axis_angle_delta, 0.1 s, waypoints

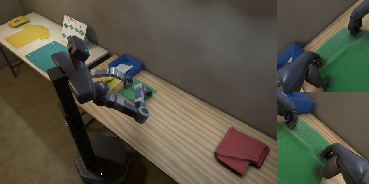R 511 -46 818, -2 8 -100, 91 41 1, 41, tips 15 17 125, 21 71 125, 4 76 125, -13 72 121, -28 76 109. L 463 147 817, 1 -9 -100, -100 -7 -1, 42, tips 15 -17 124, 21 -74 125, 4 -75 125, -13 -73 122, -27 -76 109. Base. Camera -254 -1320 2305, 35 63 -69, 84 -53 -6

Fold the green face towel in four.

right position: -0.1 -0.1 -0.2; rotation: -0.38 0.28 -0.88 0.8; gripper: 2.5; thumb: 0.0 0.9 0.0; index: 0.0 -0.9 0.0; middle: -0.1 -0.9 0.0; ring: 0.0 -0.8 0.0; little: 0.0 -1.0 0.0
left position: 0.0 0.0 -0.2; rotation: 0.01 0.31 -0.95 0.7; gripper: 2.8; thumb: 0.0 -0.7 0.0; index: 0.0 0.9 0.0; middle: 0.0 0.8 0.1; ring: 0.0 1.1 0.0; little: 0.0 0.8 0.0
base: 0.0 0.0 0.0
